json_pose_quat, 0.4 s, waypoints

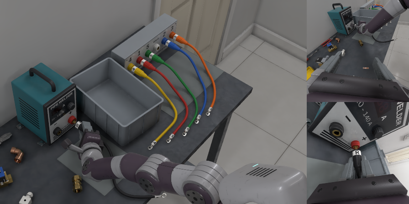R 654 -282 61, 78 -57 -27, 0 -42 91, 23. L 394 77 182, 55 -67 -50, -84 -45 -31, 94. Camera -108 443 1343, 38 -56 -73, -76 -64 9
{"right": {"position": [0.654, -0.282, 0.061], "rotation": [0.485, 0.761, 0.233, 0.363], "gripper": 0.023}, "left": {"position": [0.394, 0.077, 0.182], "rotation": [0.130, 0.700, -0.509, 0.484], "gripper": 0.094}}

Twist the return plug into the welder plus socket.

{"right": {"position": [0.653, -0.283, 0.059], "rotation": [0.484, 0.770, 0.227, 0.349], "gripper": 0.000}}
